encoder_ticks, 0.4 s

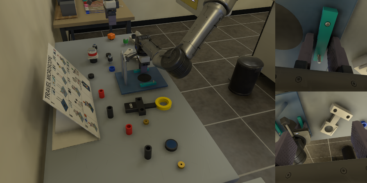R joints 80 29 -80 106 83 -97 76, 489 -84 296, 0 0 -100, 0 -100 0, 94. L joints 48 25 -91 110 47 -86 86, 343 46 30, 0 0 -100, -1 -100 0, 27. Torso joints 389. Base. Camera 645 1016 694, -21 -74 -64, -96 27 -1
2958,2378,1137,3252,2991,942,2909,94,2591,2336,1013,3295,2588,1073,3022,27,389,0,0,2048

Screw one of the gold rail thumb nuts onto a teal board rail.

2958,2378,1137,3252,2991,942,2908,94,2607,2344,1029,3332,2609,1043,3033,27,389,0,0,2048
